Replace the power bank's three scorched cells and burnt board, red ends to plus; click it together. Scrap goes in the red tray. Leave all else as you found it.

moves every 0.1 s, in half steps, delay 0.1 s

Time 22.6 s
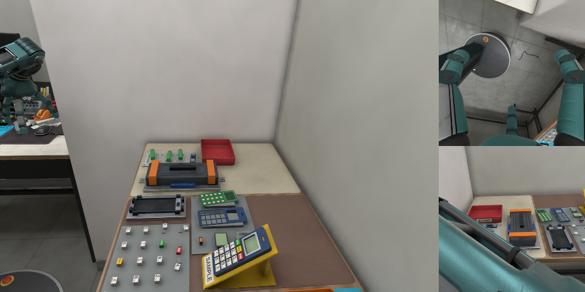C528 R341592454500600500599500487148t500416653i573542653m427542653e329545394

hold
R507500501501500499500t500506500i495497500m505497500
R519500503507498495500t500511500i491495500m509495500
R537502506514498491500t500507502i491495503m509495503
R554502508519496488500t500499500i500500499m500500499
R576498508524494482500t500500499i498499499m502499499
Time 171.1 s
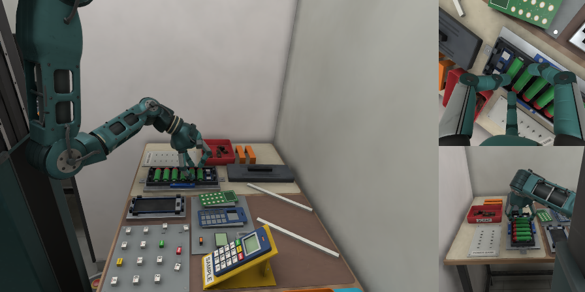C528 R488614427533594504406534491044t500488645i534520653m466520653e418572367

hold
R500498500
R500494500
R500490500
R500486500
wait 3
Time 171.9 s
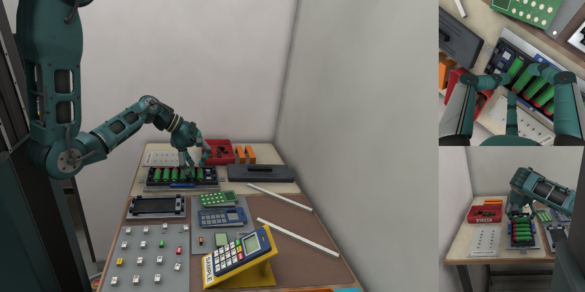C528 R488613427534594504406534491044t500488645i534520653m466520653e418572367

hold
hold
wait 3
R500504500499500499500
R500506500496500499500
R497510500
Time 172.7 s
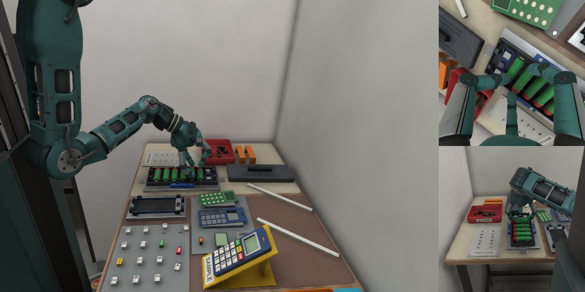C528 R488613427534594503407534490044t500488645i534520653m466520653e418572367

R499514499
R499520499
R499524499
R499524499
R499526499
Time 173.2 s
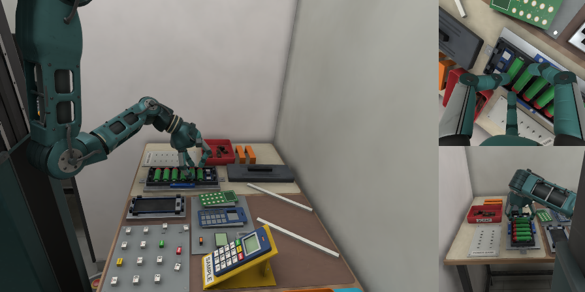C528 R488614427535594503407535490044t500488645i534520653m466520652e419572368

Rm533481485
hold
Ri466480484
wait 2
R500512497
R500502497t500492503i475485490m524486491
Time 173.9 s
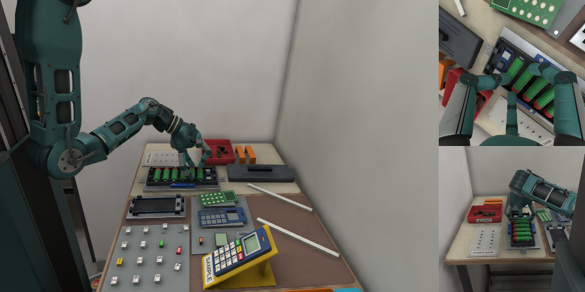C528 R488614427534594503407534490044t500488645i535520653m466519652e419572368

R497500497t500477507i492495497m507496498
Rt500468507i504503499m495503500
Rt500473504i506504499m492504500
Rt500485501i507504499m491505500
Ri505503500m492504500
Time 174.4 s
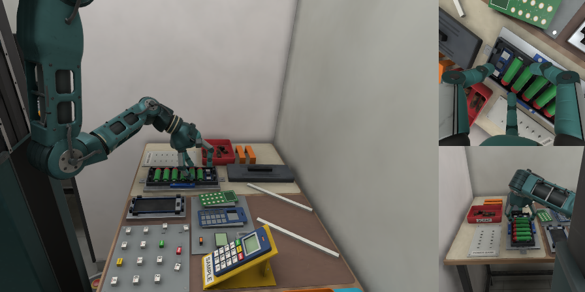C528 R488614427534594502407534490074t500455652i539523652m461523652e419572367

Ri502501500m498501500
hold
Rm502499500
R500494500t500501500i498499500
R500482500t500505500i494496500m506497500
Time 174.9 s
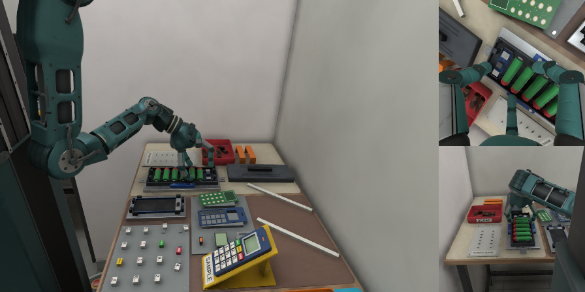C528 R488614427534594502407534490077t500453652i541524652m459524652e419572367

R490476499t500502500i498499500m502499500
R471478496503500500500t500499500i501500500m501500500
R464492495504500501500m498501500
R471508496
R484520499
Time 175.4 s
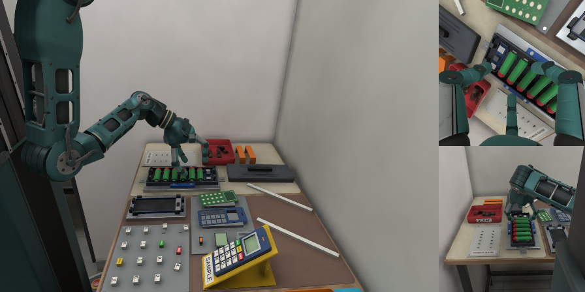C528 R482611426534594504406534491075t500454652i540523652m460523652e419571363

R494522500
R500516500
R500508500
hold
hold
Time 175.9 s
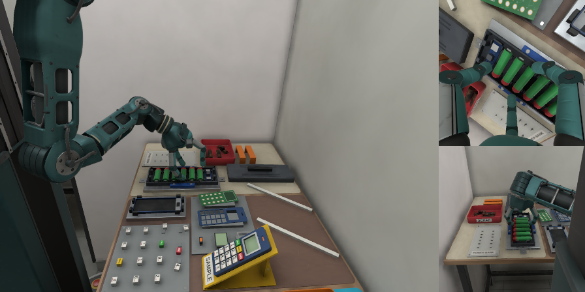C528 R482614426534594504406534491076t500454652i540523652m460523652e419571362

hold
R500502500t500505500i495497500m505497500
R500504500t500511500i491495500m510494500
R500504500t500511500i490494500m510494500
Rt500511500i490494500m510494500
Rt500511500i501500500m501500500
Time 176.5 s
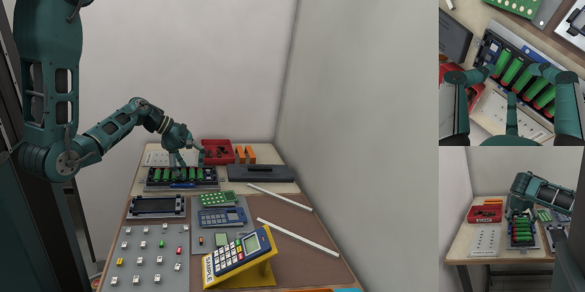C528 R481614426534594504406534491060t500464652i534520653m466520653e419570362

Rt500511500m500500499
Rt500500499i495497498m506497498
Rt500504497i485491495m516491495
Rt500514493i472484489m528484489
Rt500521491i465480484m535480484
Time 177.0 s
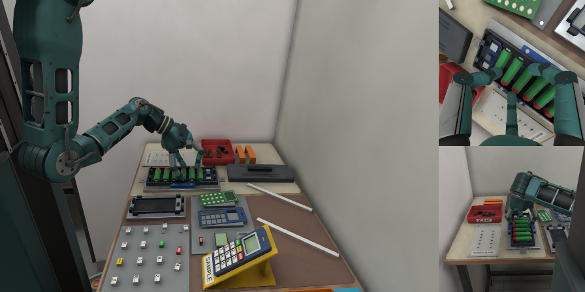C528 R481614426534594504406534491054t500473650i534520652m466520653e419571362

Rt500516493
Rt500506497
Rt500500501
R500502500
R500508500
R500512500
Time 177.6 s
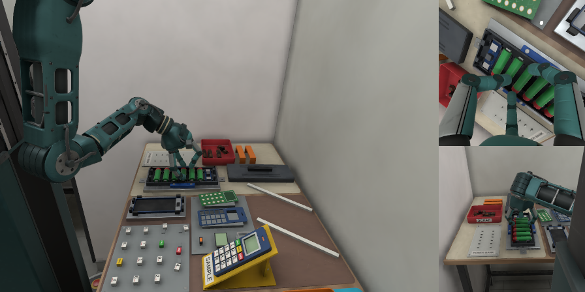C528 R481614426534594504406534491042t500490644i534520653m466520653e419570362

R501518499
R501524499
R501528499
R500534497
R500536497
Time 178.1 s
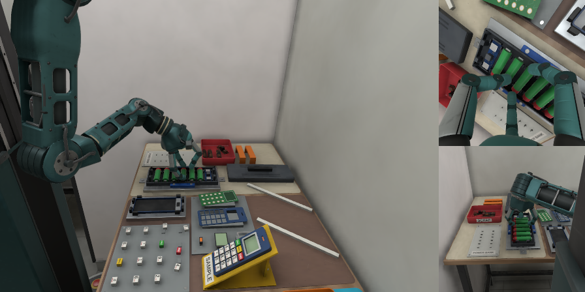C528 R481615426534594504407534491042t500490644i534520652m466520653e419570362

R500540497
R500540497497500500500
R503502503500500500500i466480485
Rt500497501i469482488m531482487
Rt500488505i481489495m519489495
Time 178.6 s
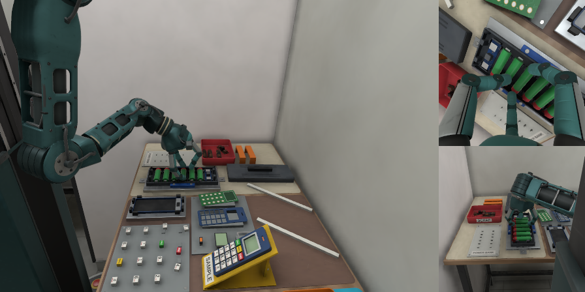C528 R482615426533594504406533491042t500490645i535520653m466519653e419571362

Rt500480507i491495499m508495499
Rt500481507i492496500m506496500
R503504503i491495499m508496499
R503502503i490494499m509495499
Rt500499500i489493498m510494498
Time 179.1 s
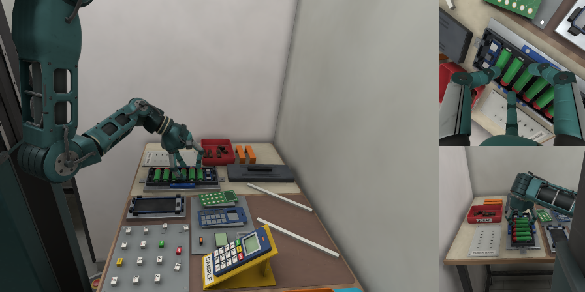C528 R481615426534594504406534491057t500468653i534520654m466519654e419571362

R501500501i487493498m511493498
R500498500i486492497m512493497
R501500501t500493500i491495497m507496497
R501502501t500487500i497498497m502499497
R501504501t500486500i500500497m498501497
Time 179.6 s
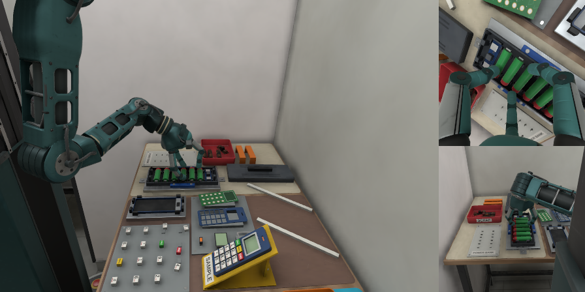C528 R481615426534594504406534491061t500463653i534520653m466520653e419570362

Ri501501498m497502498
Ri502501499m496502499
Ri503502499m495503500
Ri504502500m496502501
Ri504502500
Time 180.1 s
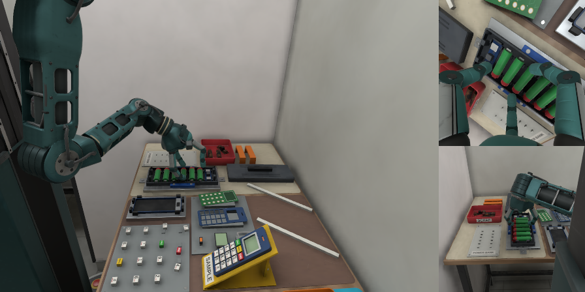C528 R482615426534594505407534491073t500454652i537521651m461522652e419570362

Ri503502501
R500494500
R501482501
R511474502
R530474503
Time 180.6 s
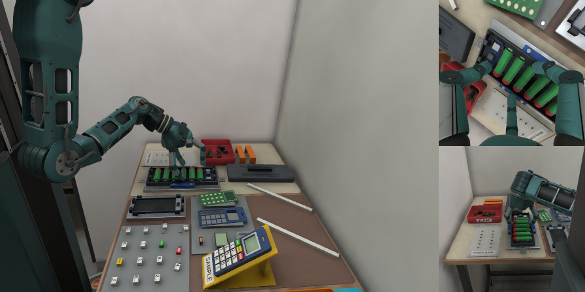C528 R482612427534594505407534491076t500454652i540523652m460523652e418571363

R538484502497502500500
R530502503
R516516503
R506520500
R501514499
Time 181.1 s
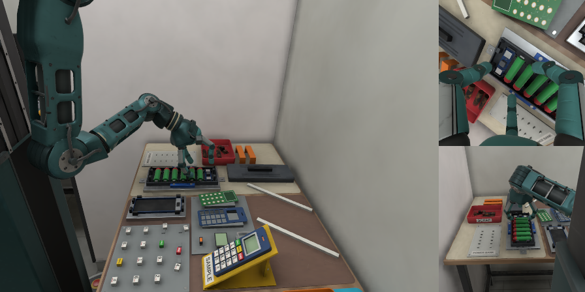C528 R489613427534594503406534491076t500453652i540523652m460523652e418572368

R499508499
hold
hold
hold
R500504500t500505500i496498500m504498500
R500508500t500511500i491495500m509495500
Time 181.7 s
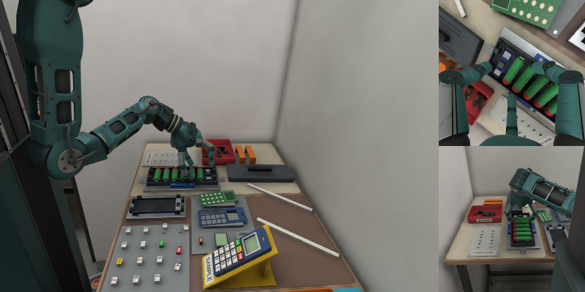C528 R489614427534594503406534491075t500454652i540523652m460523652e418572367

R500508500t500512500i490494500m510494500
Rt500512500i490494500m510494500
Rt500512500i500500501m499500500
Rt500506500i499499500m502499500
Rt500502498i492495497m509495497
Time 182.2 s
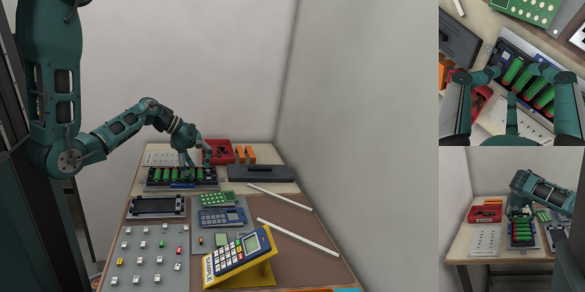C528 R488614427534594503407534491056t500472653i535520653m465520653e418572367

hold
Rt500503499i489493498m512493498
Rt500504499i488493497m512493497
Rt500505499i486492497m513493497
Ri485491496m514492496
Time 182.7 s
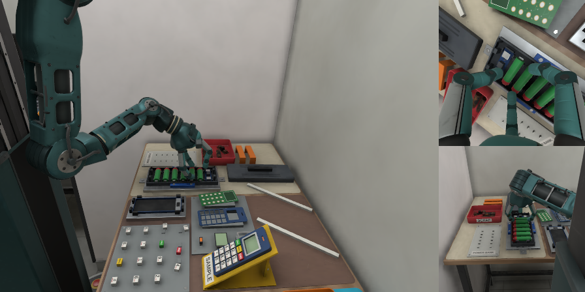C528 R488614427534594504407534491052t500476650i535520653m467519653e418572367

Rt500503499i484491496m515491496
Rt500503499i483490495m516490495
Rt500503499i482489495m518490495
Rt500503499i481489494m519489494
Rt500503499i479488493m520489493
Rt500503499i478487493m521488493
Rt500503499i477487492m522487492
Rt500503499i476486492m523487492
Rt500503499i475486491m524486491
Ri474485490m525485490
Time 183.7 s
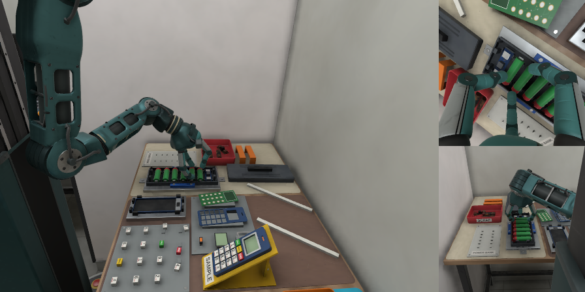C528 R488614427534594504406534491046t500484647i535520653m467519653e418572367

Rt500503499i473484490m526485490
Rt500503499i472484489m528484489
Rt500503498i471483488m529483488
Ri470482487m530483487
R501506499t500502498i469482486m531482486
R501512499t500502499i468481486m532482486
R501516499t500502499i467481485m533481485
R501522499t500502499i466480484m534481484
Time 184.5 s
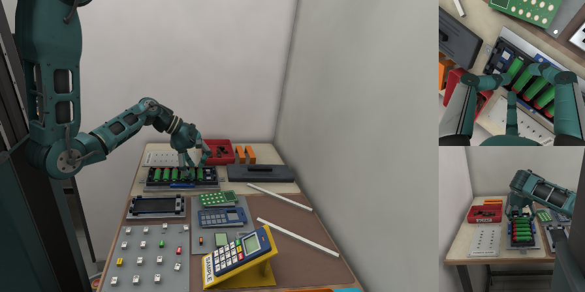C528 R488614427534594504407535491043t500489645i535520653m467519653e418572367

R501526499i465480484
R501532499
R501536499
R503500503500500500500i465480484
Rt500495502i471483489m528484489
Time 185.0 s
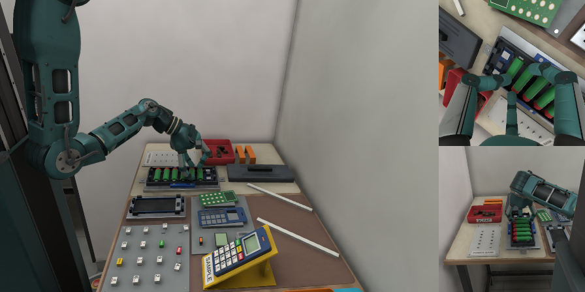C528 R488615427534594504406534491042t500490644i535520653m467519653e418572367

Rt500485506i483490496m515491496
Rt500479508i491495499m507496499
Rt500483506i492495499m506497500
Ri490494499m507496500
R503504500i489494498m508495499
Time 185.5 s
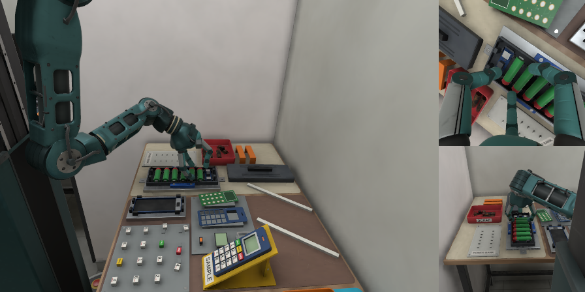C528 R488614427534594504407534491056t500469652i535520654m467519653e418572367

R504506498i487493498m509495499
R503508497i486492497m510494498
R502512494i485491497m511494498
R502516494i484491496m512493497
R502520494497500500500i483490496m513492497
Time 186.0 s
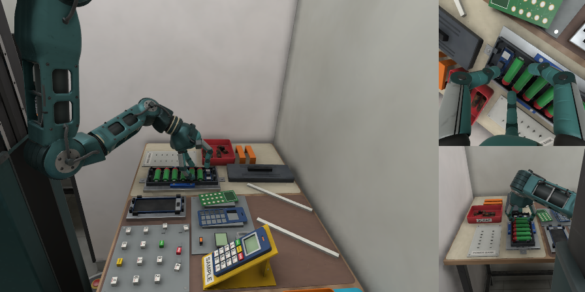C528 R488614427535594505407535491056t500469652i534520654m466519654e418571367

R502524494i482489495m515491496
R502526494i481489495m516491496
R502530491i479488494m517490495
R502532491i478488494m519489495
R504502501500500500500t500497501i480488494m518490495
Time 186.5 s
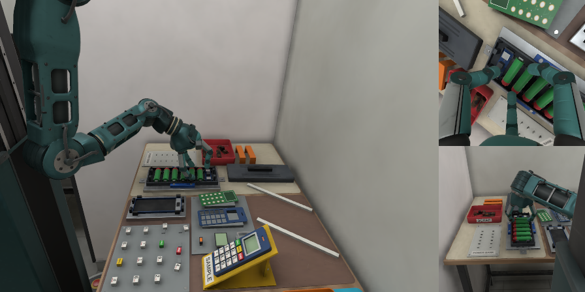C528 R489615427535594505407535491056t500469652i533519653m465520653e418571367

Ri479488494m519489495
Rt500497500i479488493m520489494
Ri478488492m520488493
Rm521488493
Ri477487491m522487492
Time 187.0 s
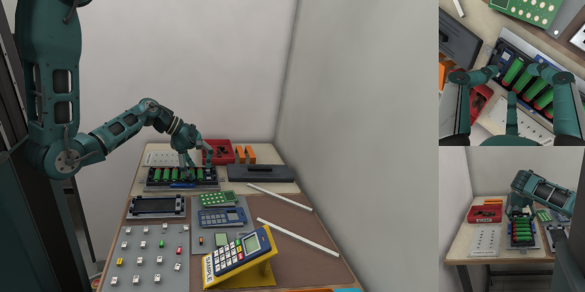C528 R489614427534594505407535491058t500465652i533519654m466520654e418572367

R501506501
R501510501i476486490m523487491
R503514500m524486491
R501520499497500500500i475486489m525486490
R501524499i474485489m525485490
R501526499m526485489
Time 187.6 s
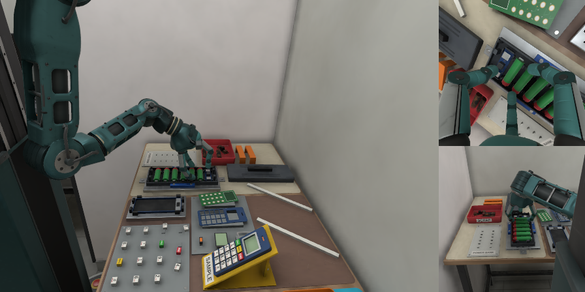C528 R489615427535594504407535491059t500465652i534520653m466520653e418571367

R500528497i473484489m527485489
Ri472484489m528484489
Ri471483488
Rm529483489
Rt500497500i472484489m527484490
R501520499t500491500i477487491m523487492
R500508500t500488500i481489492m519489493
R500504500497500500500t500491500i482489493m518490493
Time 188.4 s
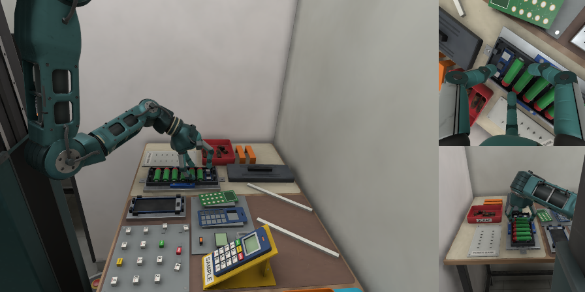C528 R489615427534594504407534491064t500458652i534520652m466520652e418572367

Ri483490493m517490494
Ri484491494m515491494
Ri485491494m514492495
R500496500i486492494m513493495
R500484500i487493495m512493496
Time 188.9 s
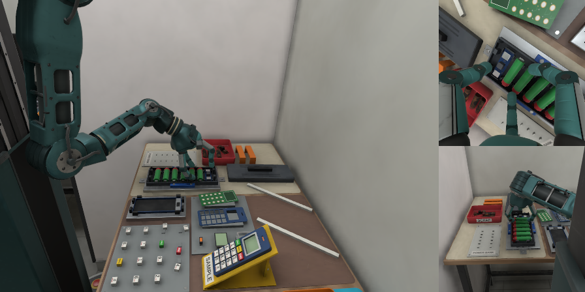C528 R489615427534594503407534490067t500454652i534520652m466520652e418572367

R500474500500500500500i488493496m511494496
R499468501i490494497m510494497
R497478500i508505503m492504502
Ri515509504m486508504
Ri515509503m486508503
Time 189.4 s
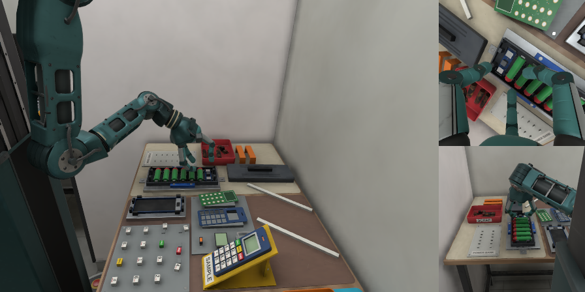C528 R488610427534594504407534490067t500453652i534520651m466520651e419572368

Ri509505502m491505502
hold
Rt500497501i504502501m496502501
Rt500487503i511507502m489507502
Rt500476503i523513502m477513502
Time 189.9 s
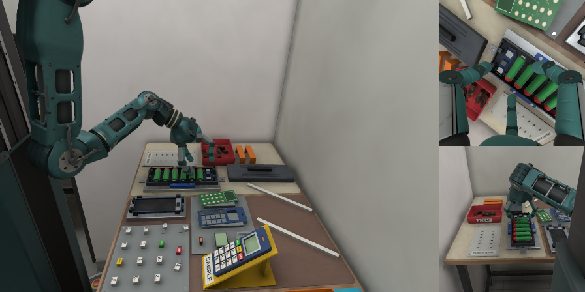C528 R488610427534594503407534490082t500450654i543525653m457525653e419572368

Rt500468500i528516500m472516500
Rt500477498i523513498m477513498
Rt500486497
Rt500492498m494503498
Ri502501499
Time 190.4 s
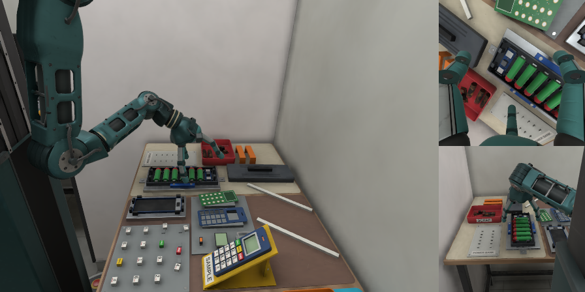C528 R488610427534594503407534490148t500417653i572541653m428541653e419572368

hold
Rt500503500i499500500m501500500
R503490500t500512500i495497500m506497500
R505478497500502500500t500513500i490494500m511494500
R519478490500508503500t500511500i490494500m510494500
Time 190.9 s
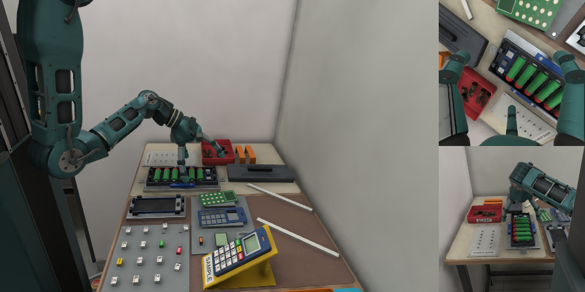C528 R489608427534594503407534491137t500424653i567539653m433539653e419572368

R534484482500518506500t500508500i491495500m510494500
R551494476499526507500i491495500m510494500
R562504470499530510500t500505500i490494500m510494500
R569510465499534510500t500505500i491495500m510494500
R571510462500534508500t500507500i490494500m510494500
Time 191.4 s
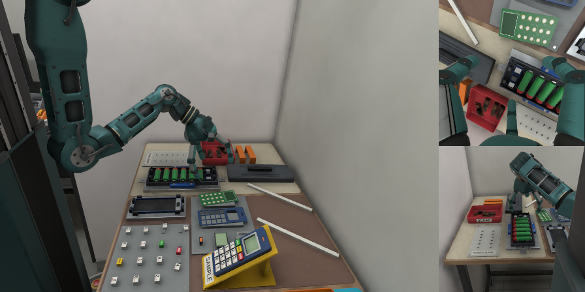C528 R502607420527596496405527512108t500434653i553530653m448530653e424574380

R571508462502534510500t500508500i490494500m510494500
R570508463502534510500t500508500i490494500m510494500
R570508463503534508500t500508500i490494498m510494496
R570508463503534508500t500508500i490494493m510494491
R570508463503534508500t500509500i490494489m510494488
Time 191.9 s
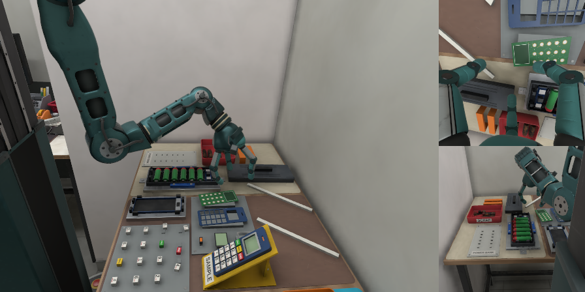C528 R521609410516598493411518542076t500446653i538522651m464521649e440573390

R570508463503534508500t500510500i489494486m510494488
R570508463505534507500t500512494i490494490m510494492
R569508462505534507500t500512489i492495494m503498495
R569508462506534505500t500512485i497498498m502499498
R570508463507534507500t500511489i497498499m502499499
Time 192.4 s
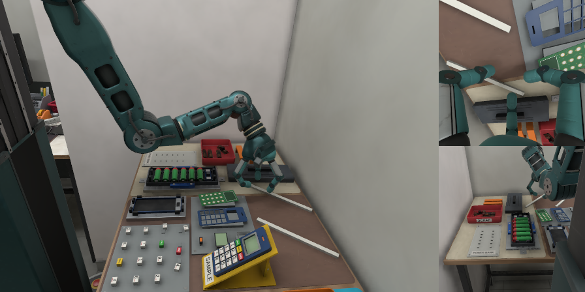C528 R539612400507600494427509568046t500464643i524514637m474515637e460567395

R570508463507534507500t500509494m503498500
R570510463506534505500t500504501i497498499m503498499
R562516467507530504500t500494505i499500500m501500500
R549522472506524502500t500498499
R530528481504516501500t500501497
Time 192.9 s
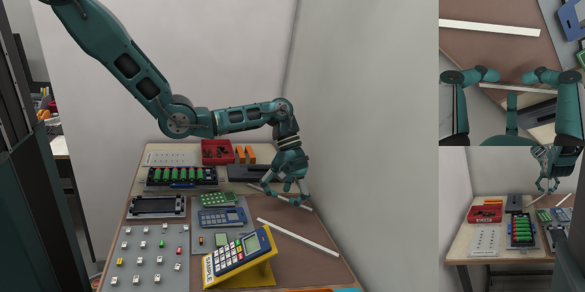C528 R555615391500600499449501586040t500467641i522513636m477513636e481555394

R512530492501508501500t500504496
R503522500
R501508501t500504498i497498498m503498498
Rt500508496i491495495m509495495
Rt500501500i501500500m500500501
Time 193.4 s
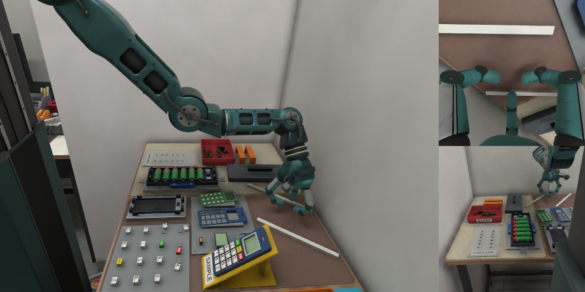C528 R557620390500600500452500588031t500474635i520511635m480512635e484552394

Rt500500502m498501502
R500500494t500498502
R501500484
R500500467
R499500453500502500500
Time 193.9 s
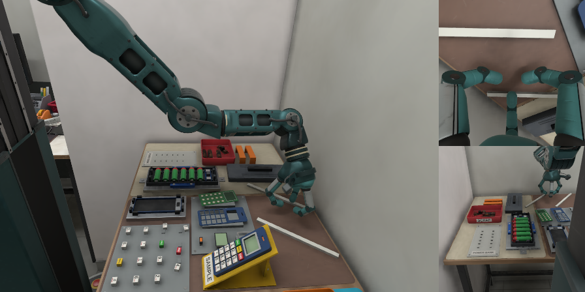C528 R557620387500600500452500588035t500474636i522513636m478513636e484553392

R500500446
R498500445
R499500453
R500500467
R499500483499502499500
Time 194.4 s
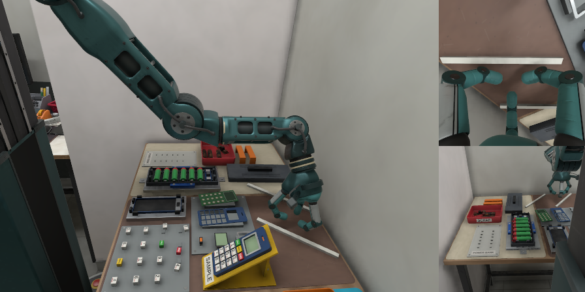C528 R557620375500600500453500588035t500474636i523513636m478513636e483554387

hold
hold
hold
R495508490
R489516479
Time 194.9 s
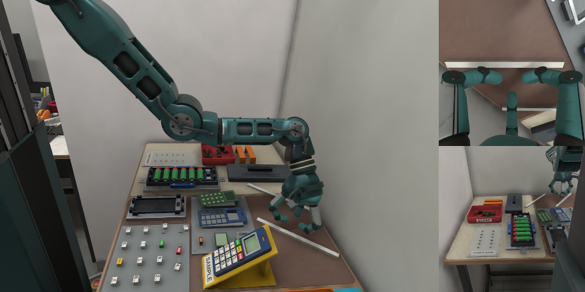C528 R556620373500600500453500588035t500474636i523513636m478513636e482555386

R484526475
R486530477
R489530485
R495524493
R500512500
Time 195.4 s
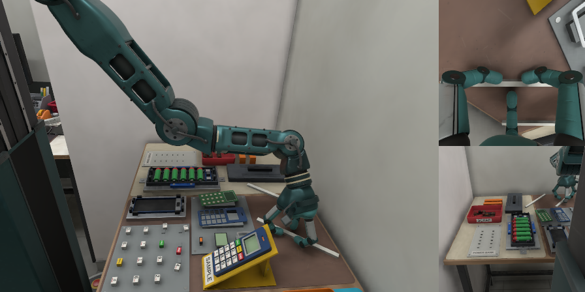C528 R553627369500600500453500588035t500474636i523513636m478513636e480556384

hold
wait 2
R499500499t500506500i496498500m504497500
R497500497
hold
Rt500503500i496498500m504497500
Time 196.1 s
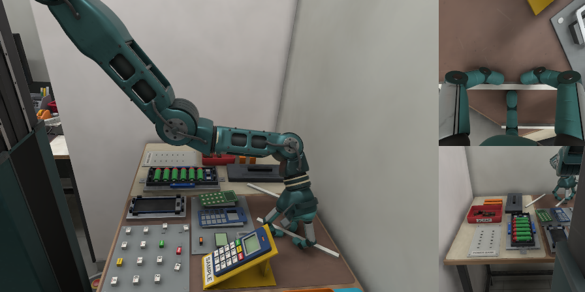C528 R553628368500600500453500588027t500479636i520511636m481511637e480557384

Rt500502500i496498500m504497500
Rt500503500i496498500m504497500
Rt500503500i496498500m505497500
Rt500504500i496498500m501500500
Rt500504500i496498500
